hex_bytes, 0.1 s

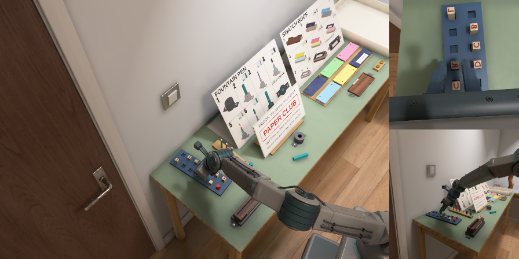R -79 1316 742, -44 84 32, 60 1 80, 23. Base. Camera 1389, -6 81 58, 100 7 0

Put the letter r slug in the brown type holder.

800800800800800800CAA800800800
